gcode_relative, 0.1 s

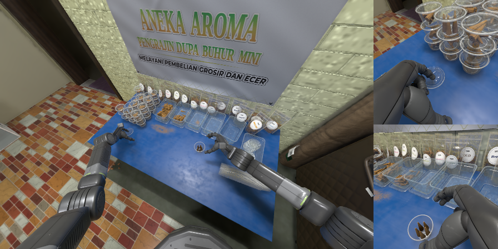R 646 -19 386, 9 69 -72, 99 -12 0, 84, tips 15 -2 124, 24 96 125, 6 96 125, -10 40 66, -21 39 60. L 692 499 328, 29 -32 -90, -68 -73 4, 54, tips 15 1 124, 15 -94 125, 6 -43 74, -10 -40 66, -22 -39 59. Camera 324 15 1027, 57 13 -81, 13 -99 -7

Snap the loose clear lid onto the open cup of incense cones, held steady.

T1 G91 G1 X0.0 Y0.0 Z0.0 A0.0 B0.0 C0.0 S83.9
T2 G91 G1 X0.0 Y1.3 Z-4.1 A-0.3 B0.2 C0.5 S54.6
